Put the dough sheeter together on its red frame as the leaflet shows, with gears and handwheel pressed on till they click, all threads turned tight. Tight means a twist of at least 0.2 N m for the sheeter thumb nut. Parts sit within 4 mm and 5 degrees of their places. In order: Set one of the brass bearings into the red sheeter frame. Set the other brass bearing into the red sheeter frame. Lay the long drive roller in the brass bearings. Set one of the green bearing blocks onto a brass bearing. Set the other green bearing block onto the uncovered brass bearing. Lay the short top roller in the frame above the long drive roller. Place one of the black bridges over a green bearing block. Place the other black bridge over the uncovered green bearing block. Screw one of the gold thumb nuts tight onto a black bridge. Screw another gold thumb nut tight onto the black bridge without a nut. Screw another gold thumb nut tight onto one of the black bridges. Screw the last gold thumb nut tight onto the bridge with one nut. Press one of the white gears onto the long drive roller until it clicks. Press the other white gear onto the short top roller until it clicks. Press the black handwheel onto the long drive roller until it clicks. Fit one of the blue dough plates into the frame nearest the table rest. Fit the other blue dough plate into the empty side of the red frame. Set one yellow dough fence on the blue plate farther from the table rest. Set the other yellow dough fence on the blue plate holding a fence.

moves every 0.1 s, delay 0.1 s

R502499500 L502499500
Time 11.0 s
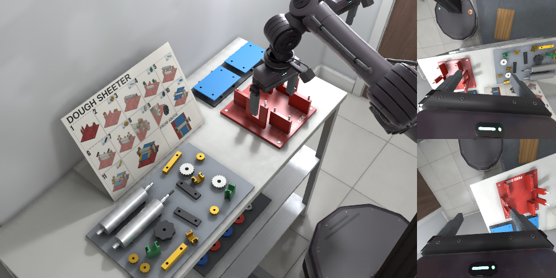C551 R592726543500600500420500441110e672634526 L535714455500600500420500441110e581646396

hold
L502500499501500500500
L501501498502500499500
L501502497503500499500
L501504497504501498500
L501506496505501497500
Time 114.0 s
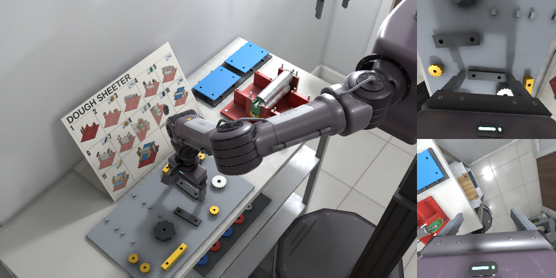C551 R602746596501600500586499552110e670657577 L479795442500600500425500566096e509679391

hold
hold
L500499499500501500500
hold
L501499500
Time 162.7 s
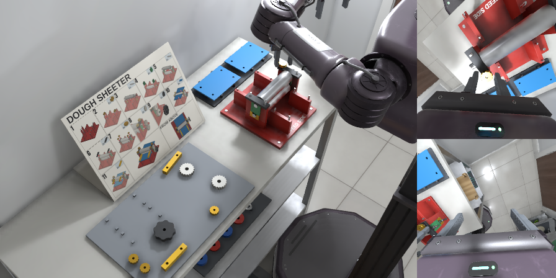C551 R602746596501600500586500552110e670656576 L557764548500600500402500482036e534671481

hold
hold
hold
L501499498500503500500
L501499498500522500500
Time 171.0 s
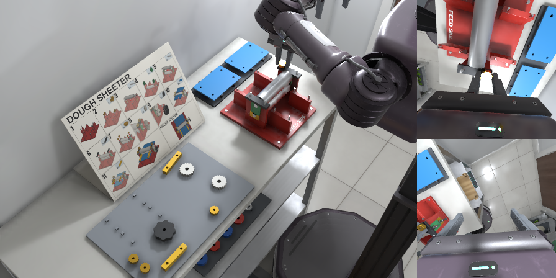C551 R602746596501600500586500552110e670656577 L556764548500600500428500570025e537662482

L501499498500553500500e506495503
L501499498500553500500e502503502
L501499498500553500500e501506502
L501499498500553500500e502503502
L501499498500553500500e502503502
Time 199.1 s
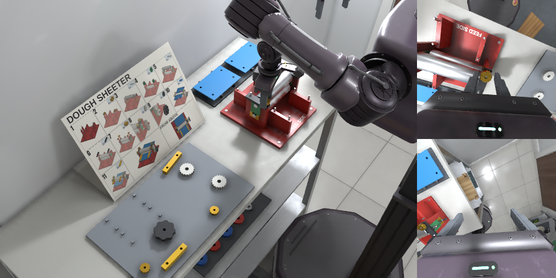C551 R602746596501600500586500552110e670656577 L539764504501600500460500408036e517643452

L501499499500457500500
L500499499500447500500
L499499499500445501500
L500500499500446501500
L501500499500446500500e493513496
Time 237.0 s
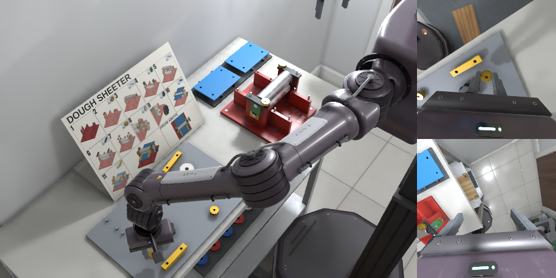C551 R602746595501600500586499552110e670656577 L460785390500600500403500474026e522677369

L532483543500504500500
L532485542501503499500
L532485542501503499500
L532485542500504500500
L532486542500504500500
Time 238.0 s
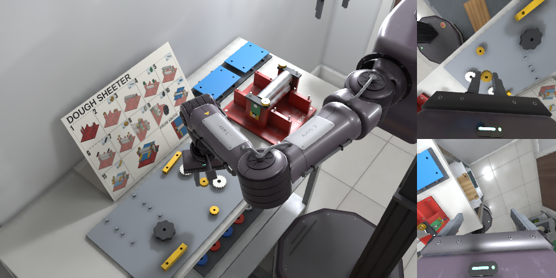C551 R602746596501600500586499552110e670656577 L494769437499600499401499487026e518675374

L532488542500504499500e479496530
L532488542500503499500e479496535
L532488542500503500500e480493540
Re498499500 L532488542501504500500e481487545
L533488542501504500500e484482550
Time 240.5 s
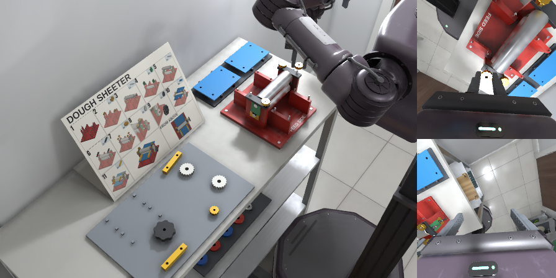C551 R602746596501600500586500552110e670656577 L568759539500600500401500517026e534659479

hold
L501499499
hold
hold
L499499497
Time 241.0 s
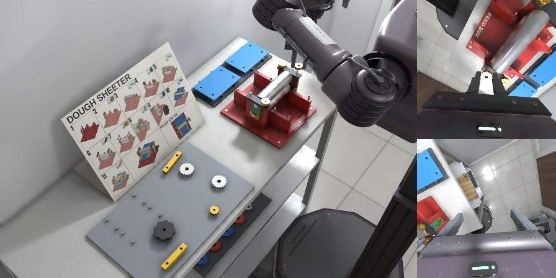C551 R602746596501600500586500551110e670656577 L568759539500600500401500517026e534659480

L498499496
hold
hold
hold
hold
hold
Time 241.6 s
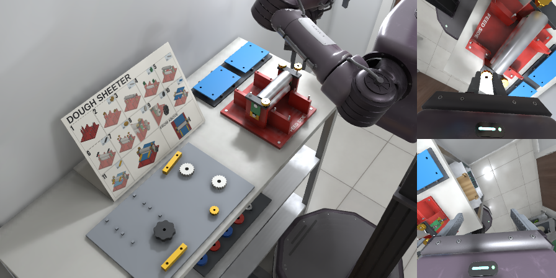C551 R602746596501600500586500552110e670656577 L567759539500600500401500517026e534659479

hold
L501502498
L501504498
L501504498
L500503498
L500503498
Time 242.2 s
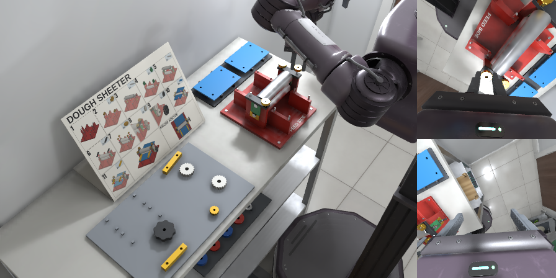C551 R602746596501600500586500552110e670656577 L568761538500600500401500517026e534660480

L500502498
L500501498
hold
hold
hold
L500501499
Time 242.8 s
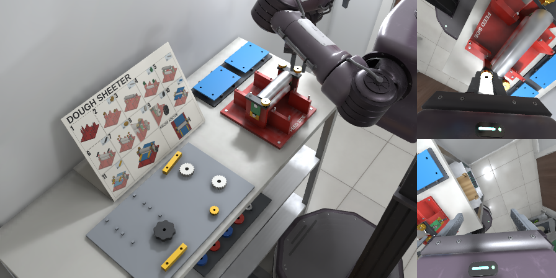C551 R602746596501600500586500552110e670656577 L568762538500600500401500517026e534661480

L500503499
L500504498
L500503498
L500502498
L500501499500503500500
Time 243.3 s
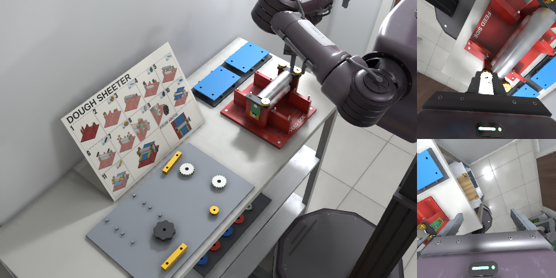C551 R602746596501600500586500552110e670656577 L568763538500600500401500517026e534662480

L500501499500522500500
L500501499500542500500e508489503
L500501499500551500500
L500501499500553500500
L500501499500553500500e508492503
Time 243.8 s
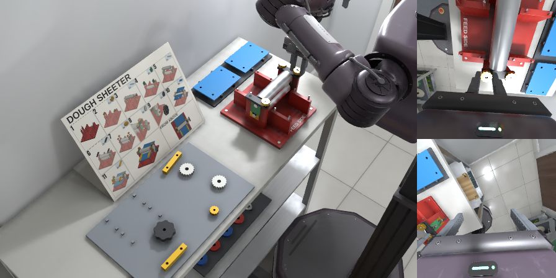C551 R602746596501600500586500552110e670656577 L567764538500600500436500577026e537656481

L500501499500553500500e503500502
L500501499500553500500e500503501
L500501499500553500500e502502502
L500501499500553500500e503500502
L500501499500553500500e502502502
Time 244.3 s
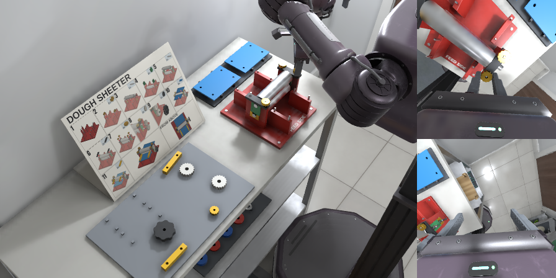C551 R602746596501600500586500552110e670656577 L567764539500600500530500595026e538655481

L500501499500553500500e502502502
L501501499500553500500e502502502
L501501499500553500500e502503502
L501501499500553500500e503501502
L501501499500554500500e503500502
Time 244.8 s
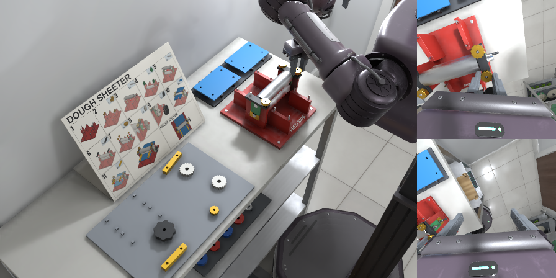C551 R602746596501600500586499552110e670656577 L568764539500600500596500528026e538655481

L501501499500554500500e501504502
L501501499500553500500e500504501
L501501499500553500500e501502501
L501500499500553500500e501501501
L501500498500553500500e501501501
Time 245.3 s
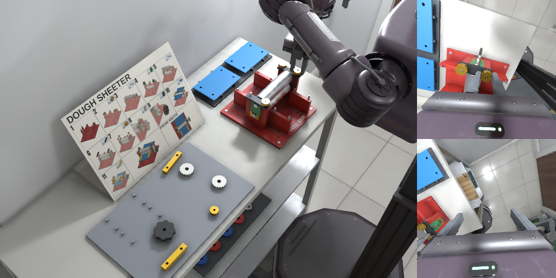C551 R602746596501600500586500552110e670656577 L568764539500600500575500434026e538655481

L501500498500553500500e502500501
L501500498500553500500e502502502
L501500498500553500500e500503501
L501500498500553500500
L501500498500552500500
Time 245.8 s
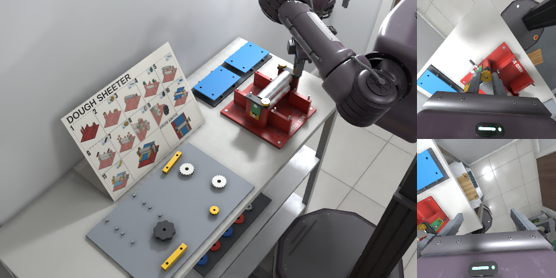C551 R602746596501600500586500552110e670656577 L568764538500600500486500401026e539654481

L500500498500549500500
L500500498500531500500
hold
hold
hold
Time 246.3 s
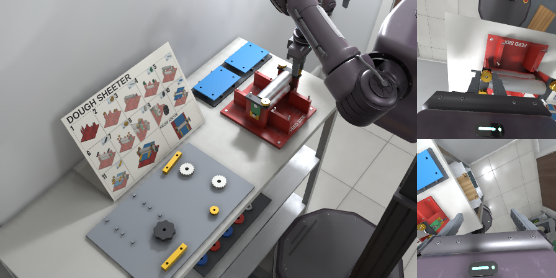C551 R602746596501600500586500551110e670656577 L568764538500600500442500418026e542650481

L501500499500500500510
hold
hold
hold
hold
hold
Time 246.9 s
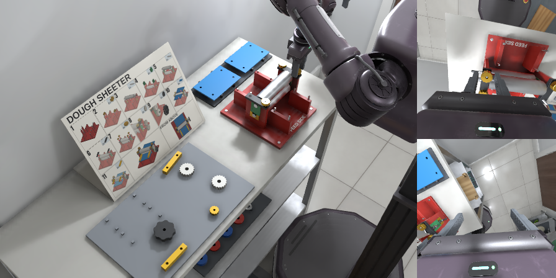C551 R602746596501600500586500552110e670656577 L568764539500600500442500418036e542650482

L499499498500488500500
L499499498500466500500
L500499498500450500500
L500499498500446500500
L500499499501446500500
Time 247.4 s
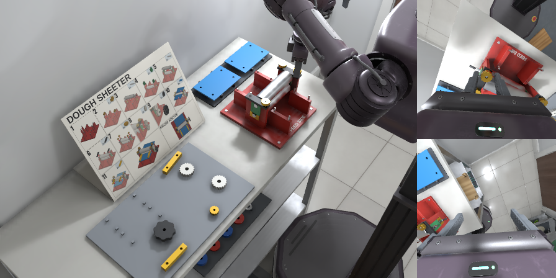C551 R602746596501600500586500552110e670656577 L568764538500600500493500400036e538656481

L499500499500446500500
L500500498500446500500
L500499498500446500500
L500499498500446500500
L500500498500445501500
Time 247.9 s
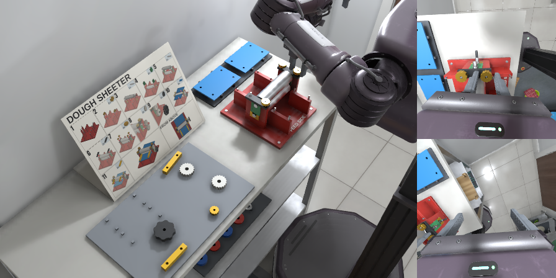C551 R602746596501600500586500552110e670656577 L568764539501600500582500442036e532665479

L500500498500446501500e501509502
L501499499500446500500e501501501
L501499499500446500500e501501501
L501499498500445500500e503499502
L500499498500445500500e501501501
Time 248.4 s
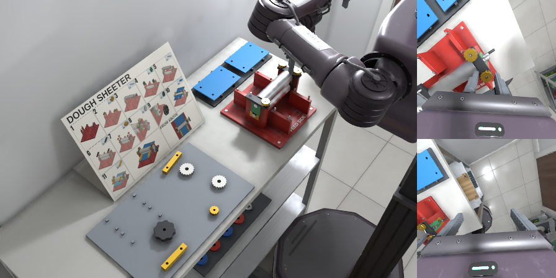C551 R602746596501600500586500552110e670656577 L568764539500600500592500540036e532667479

L500499498500446500500e501501501
L500500498500446500500e501500501
L500500498500446501500e504501503
L500499499500446500500e503499502
L500499499500446500500e501502501
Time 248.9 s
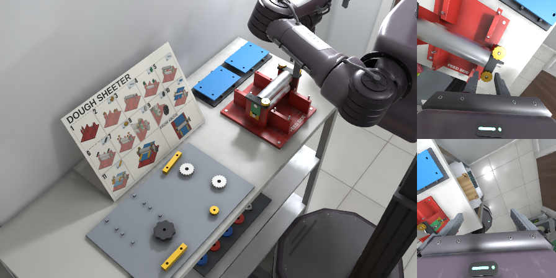C551 R602746596501600500586499552110e670656577 L568764538500600500513500599036e532667479

L500499498500445500500e501501501
L501499498500445500500e501501501
L500499498500446500500e501503501
L500500498500446500500e503499502
L500499499500445500500e501501501
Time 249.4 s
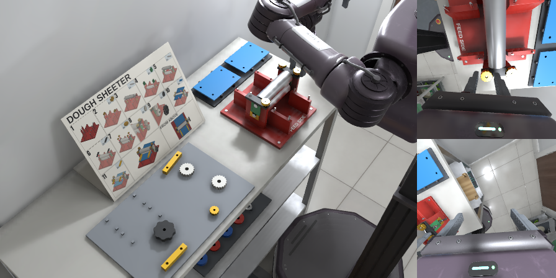C551 R602746596501600500586500551110e670656577 L568764538500600500422500562036e532667479

L500499499500446500500e501501501
L500500498500446500500
L501499498500446500500e499507500
L500499498500458500500e501501501
L500499498500479500500
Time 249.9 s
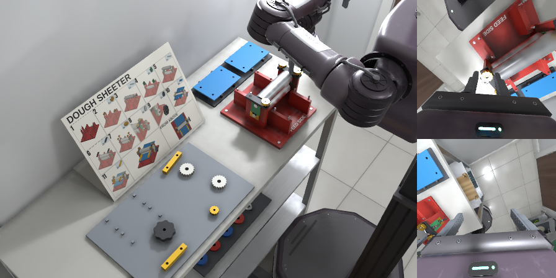C551 R602746596501600500586500551110e670656577 L568764539500600500405500467036e532669479

hold
hold
hold
L500499499500501500464
hold
L500499498
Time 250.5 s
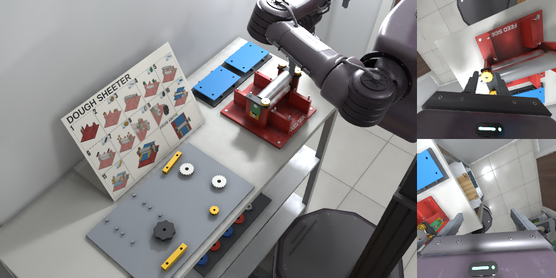C551 R602746596501600500586500551110e670656577 L568764539500600500409500458036e532669479

hold
hold
hold
hold
hold
L500499498500512500500
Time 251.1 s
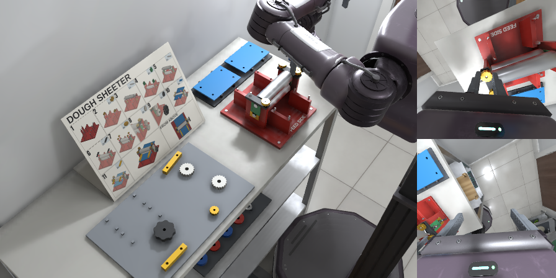C551 R602746596501600500586500552110e670656577 L568764539500600499409500458026e532669479

L500499499500533500500e506487503
L500500499501548500500
L500500499501553500500
L500500498500554500500e510483504
L500500498500554500500
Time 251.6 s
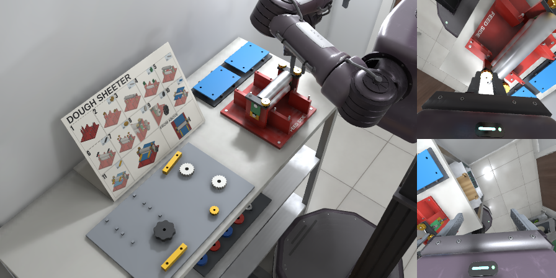C551 R602746596500600500586500551110e670656577 L568764539500600500405500530026e535661480

L500500498500554500500
L500500498500554500500
L500500498500554500500e507492502
L500500499500554500500e504499502
L500500499500554500500e501502501
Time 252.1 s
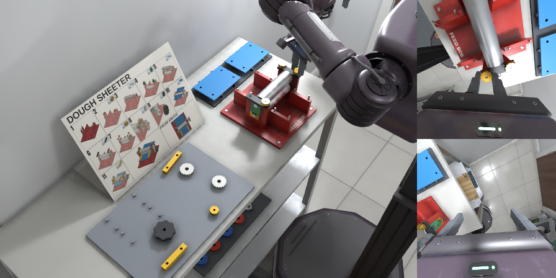C551 R602746596501600500586500551110e670656577 L568764539500600500476500597026e538655481

L500500499500553500500e501501501
L500500499500554500500e501501501
L500500499500554500500e500503501
L500500499500554500500e500503501
L500500499500554500500e501502501
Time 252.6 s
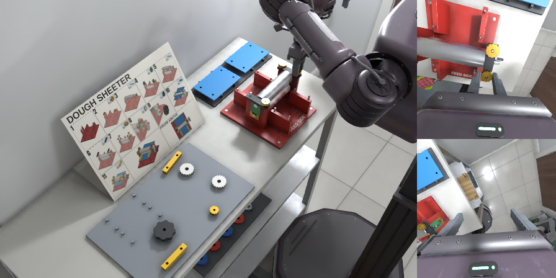C551 R602746596501600500586500552110e670656577 L568764539500600500570500572026e538655481

L500500499500554500500e501502501
L500500499500554500500e502499501
L500500499500554500500e503499502
L500499499500554500500e501501501
L500499499500553500500e500504501
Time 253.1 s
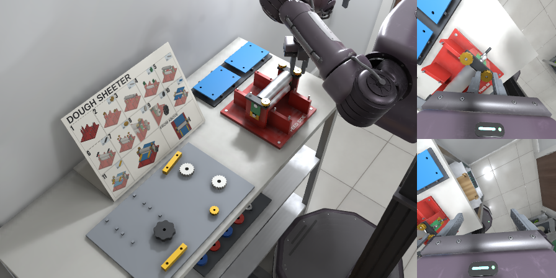C551 R602746596501600500586500552110e670656577 L568764538500600500597500478026e538655481

L500500499500553500500e500503501
L500500499500554500500e502501502
L501500499500554500500e502502502
L501500499500554500500e501502501
L501500499500554500500e504498502
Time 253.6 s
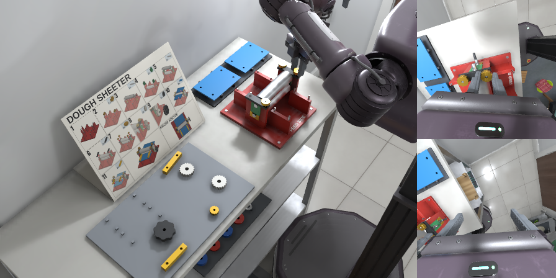C551 R602746596501600500586500552110e670656577 L568764539500600500533500405026e538655481

L501500499500554500500
L501500499500554500500
L500500498500542500500
L500499498500520500500
L500499498500505500500
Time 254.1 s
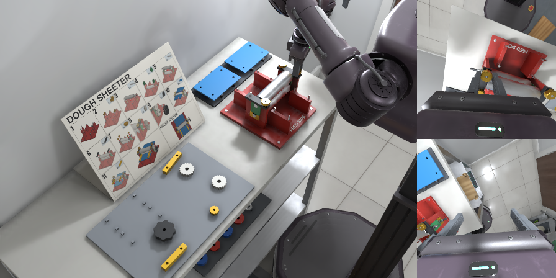C551 R602746596501600500586500551110e670656577 L568764539500600500448500415026e542649482

hold
hold
L501499499500500500510
hold
hold
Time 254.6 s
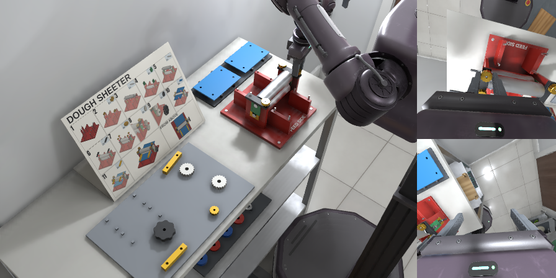C551 R602746596501600500586500552110e670656577 L568764539500600500447500415031e542649482

L500500498
L500500498500488500500
L500499498500466500500
L500499498500452500500
L499500498500447500500
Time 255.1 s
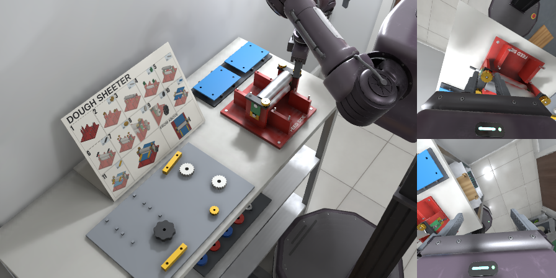C551 R602746596501600500586500551110e670656577 L568764539500600500487500401036e539653481

L500500499500447500500
L500499499500447500500
L501499498500447500500
L501499498500447500500
L500499498500447501500
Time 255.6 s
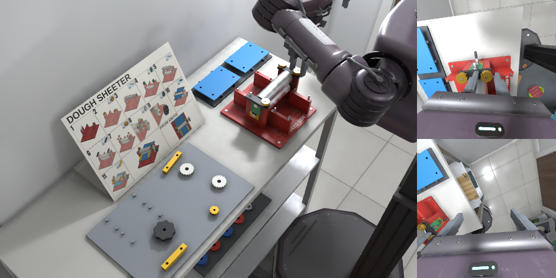C551 R602746596501600500586500552110e670656577 L568764539501600500577500436036e534663480

L500500499500447501500
L500500499500447500500e498512500
L500499498500447500500e499506500
L500499498500447500500e500500500
L501499498500447500500e501501501
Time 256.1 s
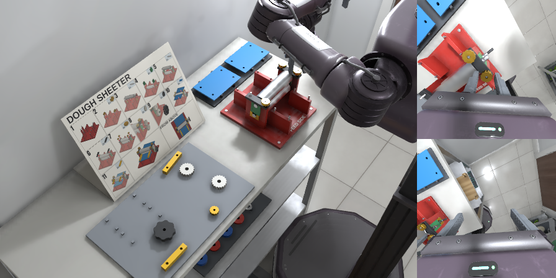C551 R602746596501600500586500552110e670656577 L568764539500600500595500531036e532668479

L501499498500447501500e504500503
L500499499500447501500e504499503
L500500499500447500500e501501501
L500499498500447500500e500500500
L500499498500447500500e501502501
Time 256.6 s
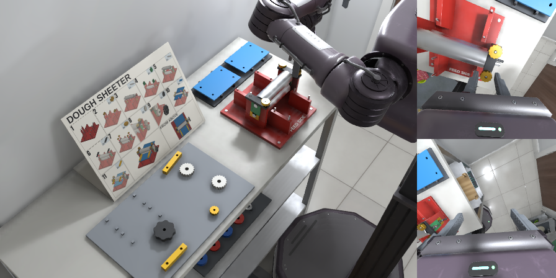C551 R602746596501600500586500551110e670656577 L568764539500600500525500597036e532668479

L500499498500447500500e503499502
L500500498500446500500e503499502
L501499498500447501500e502503502
L501499499500447500500e501501501
L500500499500447500500e501501501
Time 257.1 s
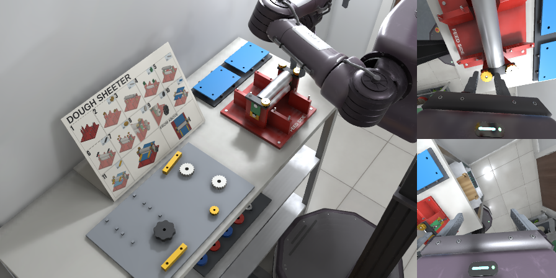C551 R602746596501600500586500552110e670656577 L568764539500600500432500573036e532667480

L499499498500447500500e503500502
L500499498500447500500e501502501
L500499498500459500500
L500499498500480500500e501502501
hold
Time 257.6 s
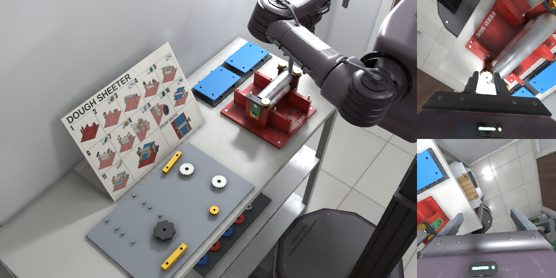C551 R602746596501600500586500552110e670656577 L567764539500600499400500504036e532668479

hold
L501500498500500500464
hold
hold
hold
hold
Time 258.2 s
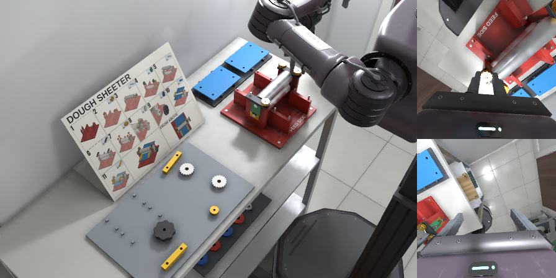C551 R602746596501600500586500552110e670656577 L568764538500600499400500503026e532668479

hold
L500499499500504500500
L500499499501522500500
L500499499501542500500
L500499499500552500500e509484504
L500499499500553500500
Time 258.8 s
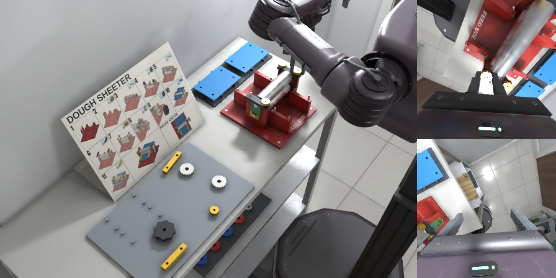C551 R602746596501600500586500552110e670656577 L568764538500600500411500545026e534664480

L500499499500553500500
L500499499500553500500e510484503
L500499499500553500500
L500499499500553500500e507490502
L500499499500553500500e503497501
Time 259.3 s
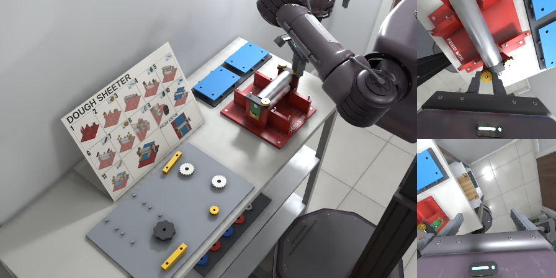C551 R602746596501600500586500552110e670656577 L568764539500600500490500600026e538656481

L500499499500553500500e502500501
L500499499500553500500e501501501
L500499499500553500500e500503501
L500499499500553500500e500503501
L500499499500553500500e502500501
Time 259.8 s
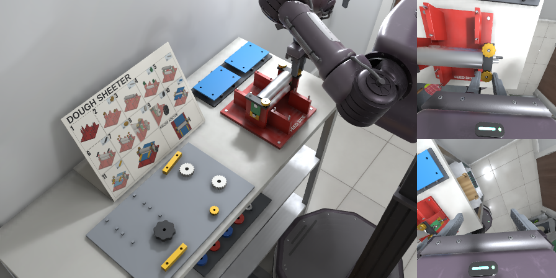C551 R602746596501600500586500552110e670656577 L568764539500600500579500562026e538656481

L500499499500553500500e502500501
L500499499500553500500e501501501
L500499499500553500500e501501501
L500499499500553500500e501501501
L500499499500553500500e500503501
